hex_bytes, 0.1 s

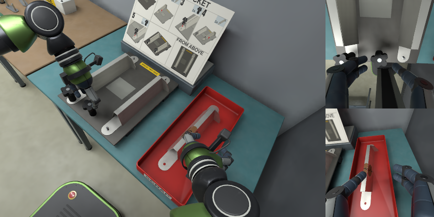R 179 435 188, 46 67 58, 78 0 -62, 60, tips 0 -39 146, 12 38 146, -12 38 147. L -189 475 347, 0 100 1, 75 0 -66, 55, tips 0 37 145, 12 -35 146, -12 -35 147. Base. Camera 568, 10 82 56, 99 -12 0

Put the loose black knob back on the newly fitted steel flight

8008008008008008008628008008008008008008008008007FC7FB809800800800901800800800800800800800800800800800800
